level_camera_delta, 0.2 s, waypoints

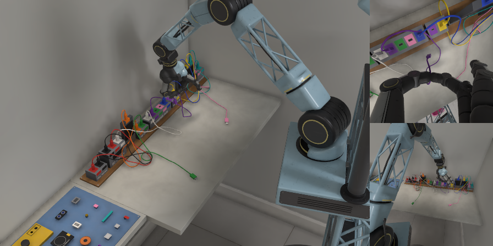R -53 1321 1925, 15 98 16, 83 -21 51, 0, tips 0 -12 158, 30 100 175, 0 6 159, -30 94 176. Base. Camera 2290, -1 61 79, 100 2 0

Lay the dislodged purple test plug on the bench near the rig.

R530497481500498500500t500508496i500500500m500489493r500500500 B500500500
